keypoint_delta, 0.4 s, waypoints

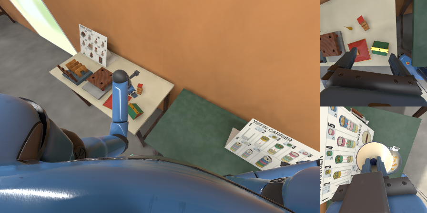R 659 679 -3, 37 93 -8, -20 -1 -98, 20. L -193 672 500, 0 94 35, 58 29 -76, 94. Base. Camera 965, 0 87 49, 100 0 0

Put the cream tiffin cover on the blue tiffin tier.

R491511511495500486506500525 L500500500 B500500500
